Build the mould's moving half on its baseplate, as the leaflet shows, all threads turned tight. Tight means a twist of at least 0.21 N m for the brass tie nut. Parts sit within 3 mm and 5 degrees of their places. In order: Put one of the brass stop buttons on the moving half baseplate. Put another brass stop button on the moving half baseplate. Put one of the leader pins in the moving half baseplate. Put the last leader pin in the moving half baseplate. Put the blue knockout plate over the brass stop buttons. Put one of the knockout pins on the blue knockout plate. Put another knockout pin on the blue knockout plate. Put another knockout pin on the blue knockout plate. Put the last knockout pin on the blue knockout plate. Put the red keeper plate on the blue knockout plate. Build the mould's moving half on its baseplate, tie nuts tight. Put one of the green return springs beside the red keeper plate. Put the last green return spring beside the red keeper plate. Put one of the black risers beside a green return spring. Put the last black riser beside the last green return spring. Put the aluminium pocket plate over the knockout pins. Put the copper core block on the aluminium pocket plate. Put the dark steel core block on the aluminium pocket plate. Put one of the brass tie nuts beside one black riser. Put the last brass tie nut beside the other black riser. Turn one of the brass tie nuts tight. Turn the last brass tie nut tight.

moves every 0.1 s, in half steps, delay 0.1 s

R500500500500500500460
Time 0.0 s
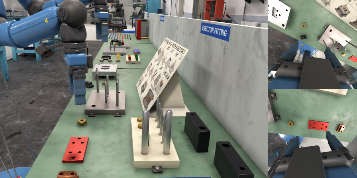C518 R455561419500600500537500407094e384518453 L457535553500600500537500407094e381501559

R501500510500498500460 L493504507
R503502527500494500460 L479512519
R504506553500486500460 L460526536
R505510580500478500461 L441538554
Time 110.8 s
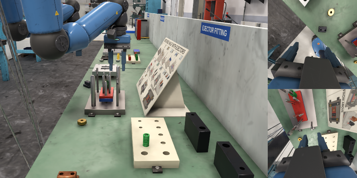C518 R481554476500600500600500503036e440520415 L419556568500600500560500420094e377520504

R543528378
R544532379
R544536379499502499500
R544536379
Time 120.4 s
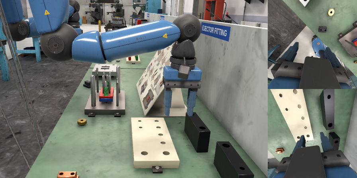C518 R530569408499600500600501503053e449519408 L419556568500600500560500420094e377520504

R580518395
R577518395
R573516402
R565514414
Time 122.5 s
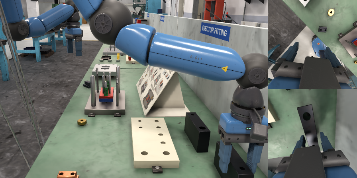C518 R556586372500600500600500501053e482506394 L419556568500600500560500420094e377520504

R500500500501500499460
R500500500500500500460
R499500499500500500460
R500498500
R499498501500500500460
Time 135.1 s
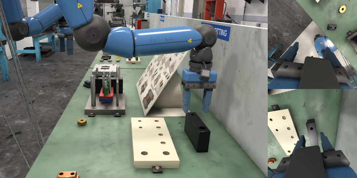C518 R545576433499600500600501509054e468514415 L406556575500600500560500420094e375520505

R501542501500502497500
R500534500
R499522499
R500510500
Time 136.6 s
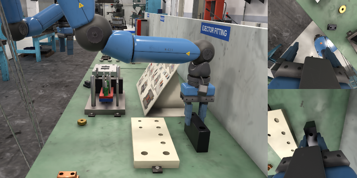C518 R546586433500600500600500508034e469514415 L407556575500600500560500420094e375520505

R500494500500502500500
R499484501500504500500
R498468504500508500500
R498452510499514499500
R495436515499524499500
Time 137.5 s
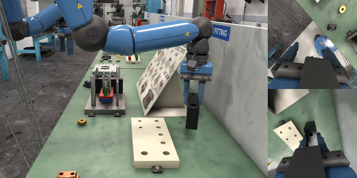C518 R544569439500600501597500474034e467514416 L407555575500600500560500420094e375520505

R493432536500556500500
R491436535500552500500
R491442532499546501500
R492450526497540500500
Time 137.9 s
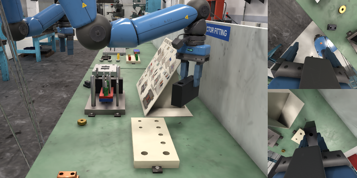C518 R542556447500600501578501438034e468513419 L407556575500600500560500420094e375520505

R492460521499532499500
R494468517500524500500
R497476511501516501500
R500484506500508500500
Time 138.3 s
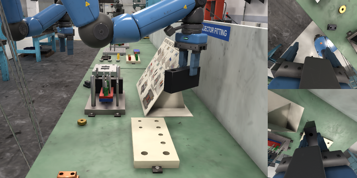C518 R541548451500600500562500422034e470512422 L407556575500600500560500420094e375520505

R499490501499504501500
hold
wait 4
R496494498
hold
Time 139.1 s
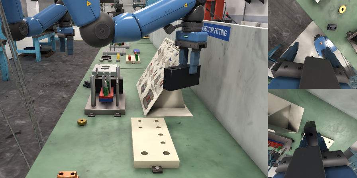C518 R541548452500600500560500420034e470512422 L407556575500600500560500420094e375520505

R497494500
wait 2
B499501498
B497506492
B495513484
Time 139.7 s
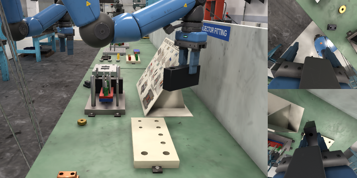C518 R541548452500600500560500420034e470512422 L407556575500600500560500420094e375520505

B493521476
B491528469
B488533462
B487538456
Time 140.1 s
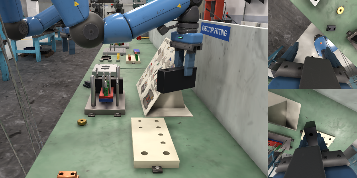C518 R534548445500600500554501416034e461512421 L409555578500600500554500416094e372520511

B486542451
B486545446
B485547444
B485549443
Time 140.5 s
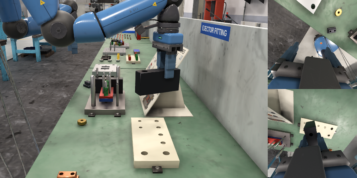C518 R518548435500600500541500409034e442512421 L414555584500600500541500409094e368520523

B485549443
B485548443
B485546446
B486543449
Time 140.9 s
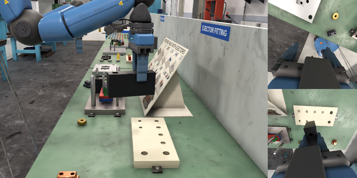C518 R497548426500600500525500403034e421512426 L421556591500600500525500403094e365520539

B487539453
B489534459
B490528466
B492522473
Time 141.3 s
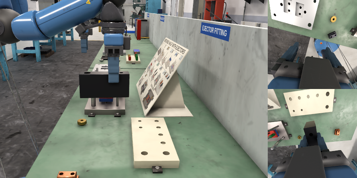C518 R479548421500600500510500401034e404512432 L428556596500600500511500401094e365520552

B494516481
B497509489
hold
hold
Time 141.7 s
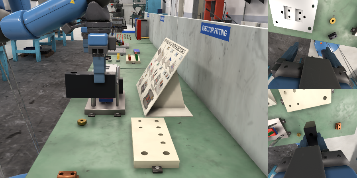C518 R471547420500600500504500400034e396512435 L431556597500600500504500400094e365520557

hold
hold
hold
hold
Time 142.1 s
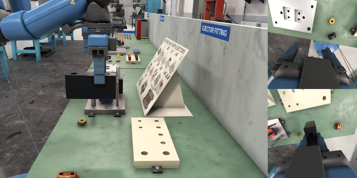C518 R472548419500600500504500400034e397512435 L432555596500600500504500400094e366520557

R498492513
R499494523
R501494537
R502494552
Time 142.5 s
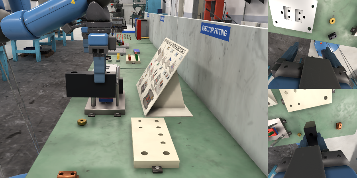C518 R472548422500600500504500400034e396512436 L431556597500600500504500400094e365520557

R502492571
R501492585
R502492595
R504492599
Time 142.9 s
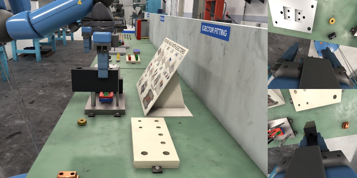C518 R473548436500600500504500400034e396512441 L431556597500600500504500400094e365520557

R504492599
R504492594
R503492584
R502492571
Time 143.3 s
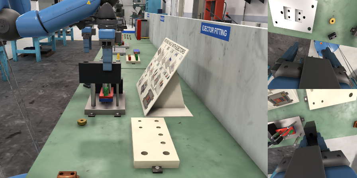C518 R474547458500600500504500400034e398512448 L431556597500600500504500400094e365520557

R500494557
R501494545
R501492531
R499492520
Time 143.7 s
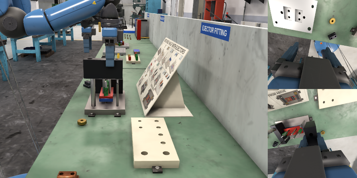C518 R474547471500600500504500400034e400510453 L431556597500600500504500400094e365520557

R497494508
hold
hold
hold
hold
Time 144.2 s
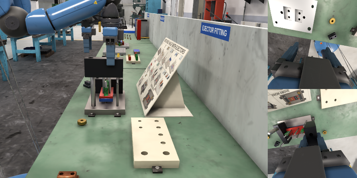C518 R475547474500600500504500400034e400510454 L431556597500600500504500400094e365520557

R500494500
hold
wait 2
R498492510
R498492521
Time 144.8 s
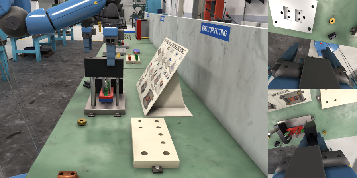C518 R475547474500600500504500400034e400510454 L431556597500600500504500400094e365520557

R497494532
R497494535
R497494530
R496496520
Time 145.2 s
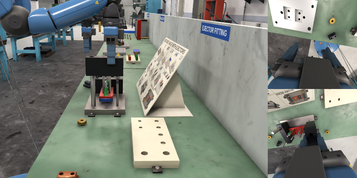C518 R475547480500600500504500400034e401509456 L431556597500600500504500400094e365520557

R497506511
R497516503
R497522497
R499528499
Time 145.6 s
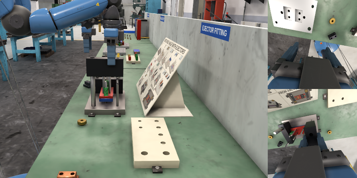C518 R474549483500600500504500400034e401509457 L431556597500600500504500400094e365520557

R499536501
R497546500
R497550500
R497550500
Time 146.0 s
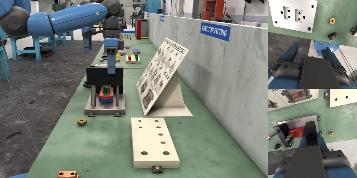C518 R474559482500600500504500400034e399510457 L431556597500600500504500400094e365520557

R497550500
R499550499
R499548499
R497544500
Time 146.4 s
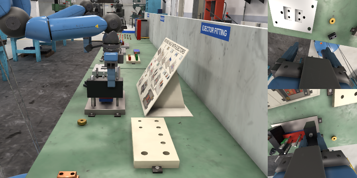C518 R474572482500600500504500400034e399510456 L431556597500600500504500400094e365520557

R497532500
R500518500
R500504500
hold
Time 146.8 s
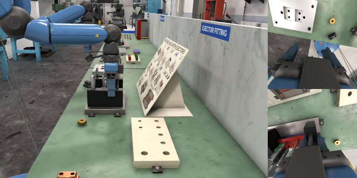C518 R474580482500600500504500400034e399510457 L431556597500600500504500400094e365520557

R497496500
hold
R497500500500500500510 L500498500500500500460
L499498499500500500460
L497500500500500500460
hold
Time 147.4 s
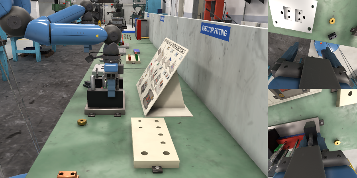C518 R474580482500600500504500400034e399510457 L431555597500600500504500400094e366519557

L500500500500500500460
L500498500500500500462
L500498500
hold
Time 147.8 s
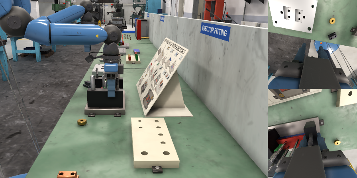C518 R474580482500600500504500400034e399510457 L431556597500600500504500400038e365520557

R500500500
hold
R500496500 L501500501
R500484500 L509510513
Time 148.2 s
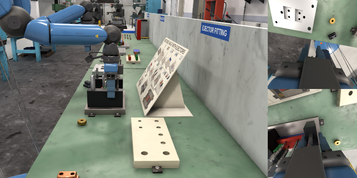C518 R474581482500600500504500400044e399510457 L431556597500600500504500400029e365520557

R500466500 L519522526
R497442497 L535540547
R493424490 L548554565
R480426469 L554562575
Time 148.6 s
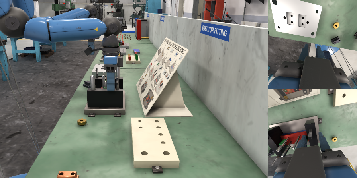C518 R474571482500600500504500400044e398511456 L437562605500600500504500400029e370519561

R466440447 L556566579
R448462425 L550558570
R439476409 L541546557
R434484403 L529532541
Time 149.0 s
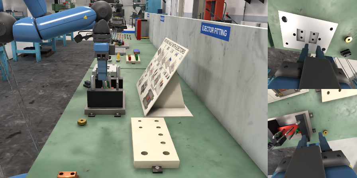C518 R465560469500600500504500400044e390514451 L448576621499600499504499400029e383513572

R437486406 L519520526
R445488418 L509508513
R455490433 L503502503
R468492453
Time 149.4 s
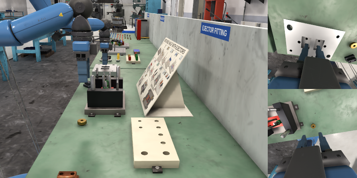C518 R453556450500600501504501400044e377519444 L452580625500600500504500400029e389509577

R480496472
R489500485
hold
hold
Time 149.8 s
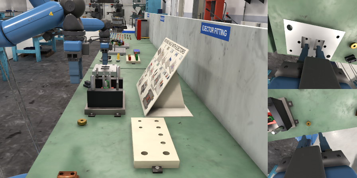C518 R449556445500600500504500400044e372519443 L452580625500600500504500400029e389509577

hold
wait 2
R503500500 L501500501
L503500500
hold
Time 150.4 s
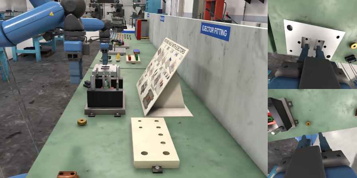C518 R449556445500600500504500400044e373519443 L452580626500600500504500400029e389509577

hold
hold
L497516500
L497534500
L500536500
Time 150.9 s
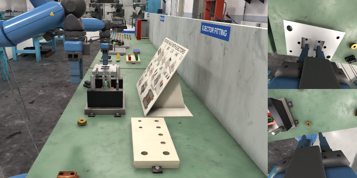C518 R449556445500600500504500400044e373519443 L452582625500600500504500400029e390509578

L500528500
L500514500
hold
hold
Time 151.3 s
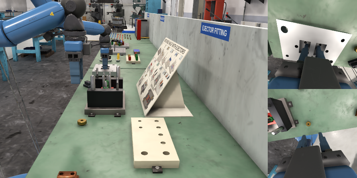C518 R449556445500600500504500400044e373519443 L452588625500600500504500400029e391508578

hold
L500500500500502500471
hold
L500500500
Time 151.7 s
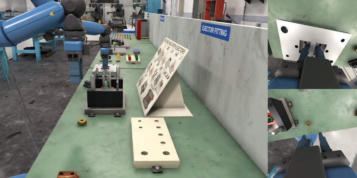C518 R449556445500600500504500400044e373519443 L452588625500600500504500400029e391508579

hold
hold
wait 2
L500494500
L500486500
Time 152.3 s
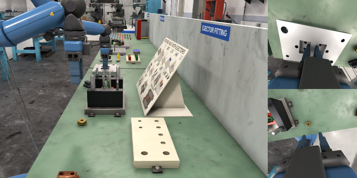C518 R449556445500600500504500400044e373519443 L452588625500600500504500400017e391508579

L500476497
L502460496
L503444489
L502430479
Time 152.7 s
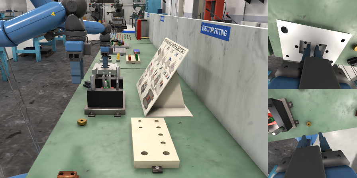C518 R450556446500600500504500400044e373520443 L452584625499600500504500400017e390509578

L502434466
L505442458
L506454444
L510456434
